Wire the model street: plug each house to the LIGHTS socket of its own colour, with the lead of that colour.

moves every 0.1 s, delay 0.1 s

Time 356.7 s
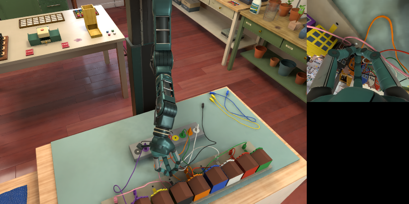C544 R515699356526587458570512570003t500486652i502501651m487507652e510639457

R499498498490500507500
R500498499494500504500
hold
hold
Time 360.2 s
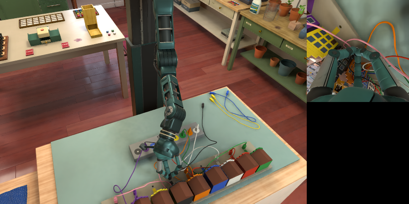C544 R515703355512591461567522571001t500487652i500500650m488507652e513635453

R496503501
R499503501
R502504501
R501504500
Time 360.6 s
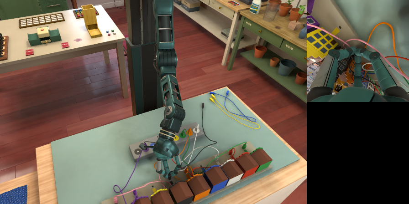C544 R515703355512591461567522571001t500487652i500500650m488507652e513636453

R499505499
R499506499
R500507500
R501507500
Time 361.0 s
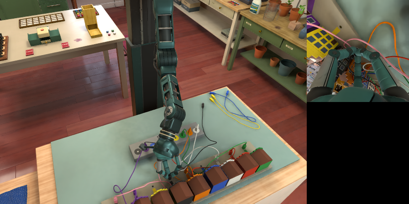C544 R515703355512591461567522571001t500487652i500500650m488507652e513635452

hold
hold
R500508501500500500500t500515492i484490487m520489488
R500510501499500500500t500517491i482489485m521488486
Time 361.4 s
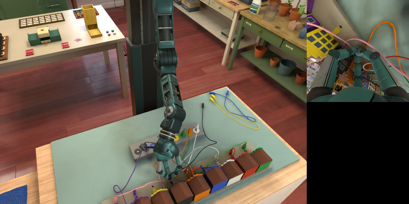C544 R515703354512591460567522571001t500487652i500500650m488507652e513634452

R500512501498500499500m522487486
R500513501
R499513499503500497500
R499512497506500497500
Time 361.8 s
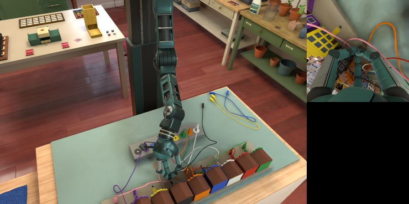C544 R515703355513590457567523570001t500487652i500500650m488507651e513635453

R500512498507500501500
R502512499505500505500
R503512500501500507500
R503513501497500506500
